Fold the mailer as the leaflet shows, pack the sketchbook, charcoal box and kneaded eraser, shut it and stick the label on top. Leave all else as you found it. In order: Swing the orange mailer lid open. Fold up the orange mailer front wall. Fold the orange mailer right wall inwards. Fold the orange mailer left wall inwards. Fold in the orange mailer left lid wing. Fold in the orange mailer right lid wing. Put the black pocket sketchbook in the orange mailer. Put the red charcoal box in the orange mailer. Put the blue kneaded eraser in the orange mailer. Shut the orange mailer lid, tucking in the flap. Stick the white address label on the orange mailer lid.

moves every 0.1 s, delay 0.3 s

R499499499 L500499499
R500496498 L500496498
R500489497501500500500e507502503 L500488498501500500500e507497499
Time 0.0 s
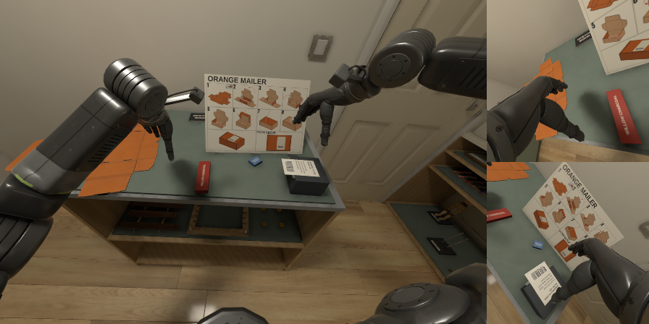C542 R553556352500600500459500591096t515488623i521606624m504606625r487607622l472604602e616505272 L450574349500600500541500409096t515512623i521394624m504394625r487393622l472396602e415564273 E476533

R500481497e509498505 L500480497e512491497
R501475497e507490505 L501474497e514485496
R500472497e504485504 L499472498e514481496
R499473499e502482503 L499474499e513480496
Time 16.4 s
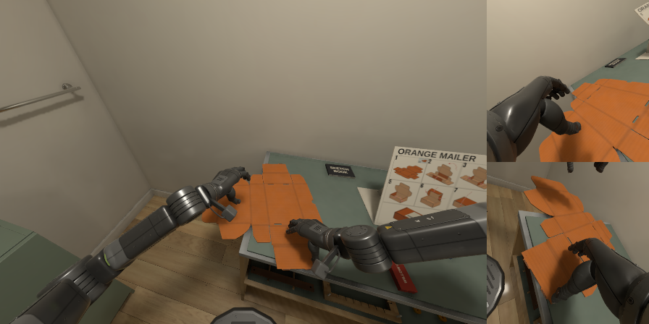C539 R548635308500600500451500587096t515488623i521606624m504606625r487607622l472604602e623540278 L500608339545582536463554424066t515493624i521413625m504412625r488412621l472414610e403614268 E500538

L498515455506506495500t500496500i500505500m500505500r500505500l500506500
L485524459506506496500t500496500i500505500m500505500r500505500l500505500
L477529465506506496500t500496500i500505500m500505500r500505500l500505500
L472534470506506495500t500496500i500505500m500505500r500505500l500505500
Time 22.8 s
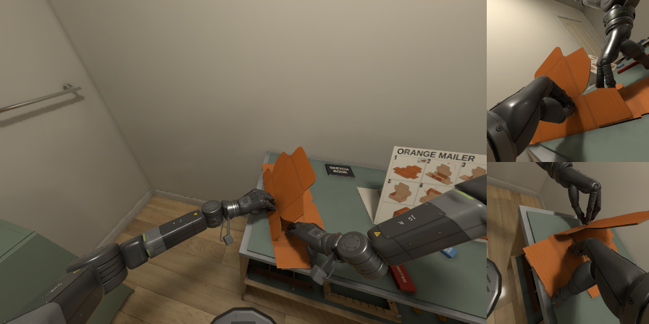C539 R548641309499600503451497587096t515488623i521606624m504606625r487607622l472604602e614535289 L530630340574564522439577482000t514460624i521450625m504451625r488449622l472447609e415608286 E500538

Rm501504500 L501500501t500497499
L491496501501500494500i500499500
L481494500503500487500
L473496501504500485500
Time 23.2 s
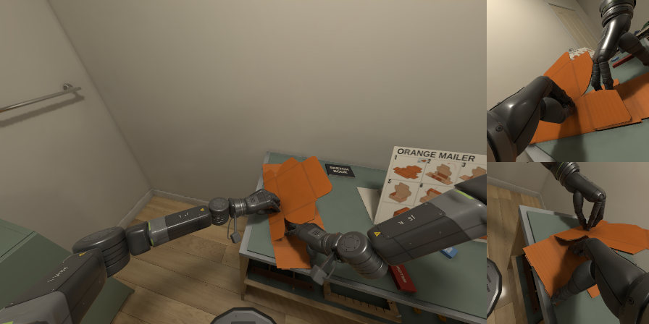C539 R548641309499600503451497587096t515488623i521606624m504606625r487607622l472604602e614535289 L533632340569569521434572481000t514460624i521451625m504451625r488449622l472447609e416603291 E500538

R500504500m501504501 L471500501505500485500i500502499
R500491500 L473507501504500486500
R500475500t501501500 L476513501503500489500
R499463500t500499500m500498500 L477514501503500490500t501497499
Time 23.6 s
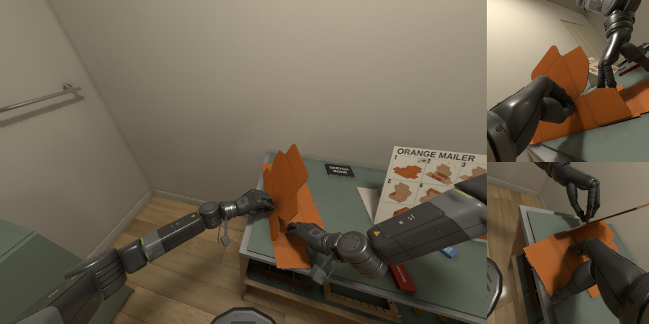C539 R549641309499600502451498587096t515488623i521606624m504607625r487607622l472604602e614535289 L524629340581553524449585485000t514459624i521449625m504451625r488449622l472447609e415615277 E500538

R499462499m499496500e500464481 L477515499503500490500
R499476498t499498500e502480486 L478515498503499491500
L480513499503499492500
L488509500501500495500
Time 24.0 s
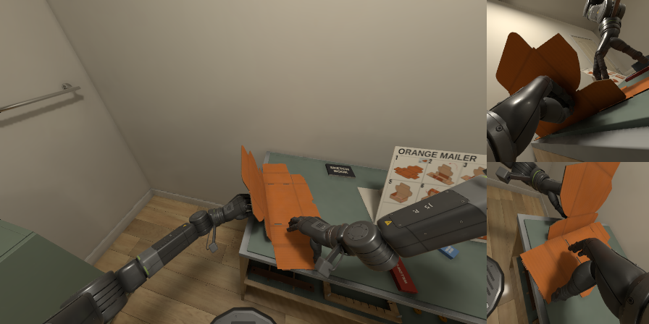C539 R549628308499600500451499587096t516488623i521606624m505608626r487607622l472604602e613521282 L514635340589538525463592489000t514459623i522449625m504451625r488449622l472447609e418621268 E500538

L495503501500500498500
hold
hold
hold
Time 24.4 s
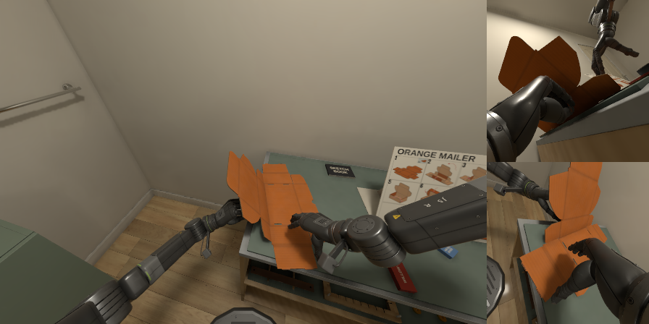C539 R549626308500600500451500587096t515487623i521606624m504607626r487607622l472604602e614520281 L508638340591531527471595491000t514459623i522449625m504451625r488449622l472447609e420623266 E500538

hold
R500499500
R503498503501501500500
R508497508502502499500 Lt501497500i499503499
R515495513503502499500
R521492518504503499500
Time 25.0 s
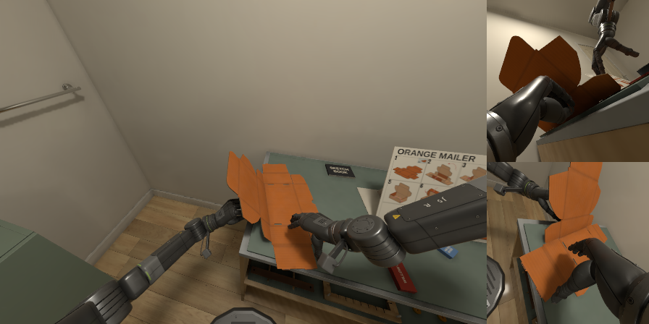C539 R549626308500600500451500587096t515488623i521606624m504607626r487607622l472604602e614520281 L508638340591531527471595491000t514459623i522449625m504451625r488449622l472447609e420623266 E500538

R527490522505505500500e517500475
R532488524506505500500e520503470
R538487525507505500500 Lt501497499
R541486526508506501500
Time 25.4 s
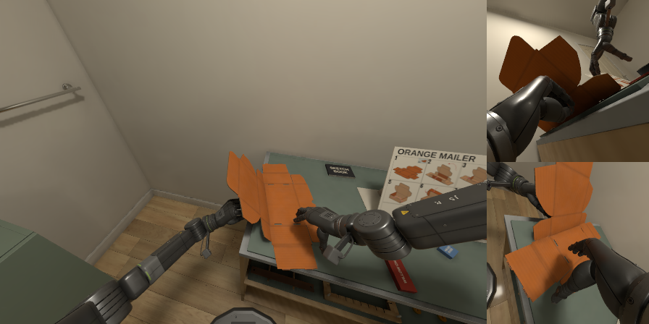C539 R556624315501600505455496589096t515488623i521606624m504607626r487607622l472604602e619519273 L508638340591531527471595491000t514459624i521449626m504451625r488449622l472447609e419623266 E500538

R543486524509506502500e522514462
R543487522509505503500e522520461
R541490519508504504500e520525462 Li500503499
R538493517509503505500
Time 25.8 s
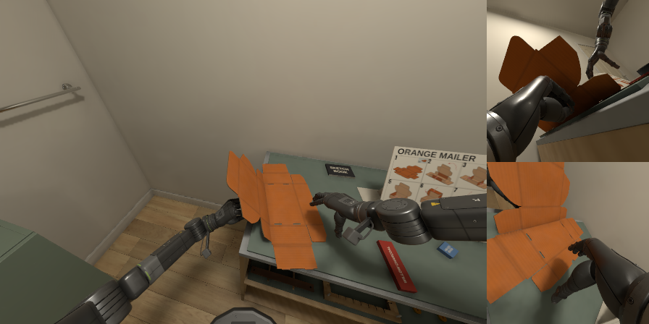C539 R573618327500599516463485592096t515488623i521606624m504607626r487607622l472604602e628522258 L508638340591531527471595491000t514459624i521449626m504451625r488449622l472447609e419623266 E500538

R533496516510502506500
R526500516510500507500
R518504516510498508500
R509506516510497508500
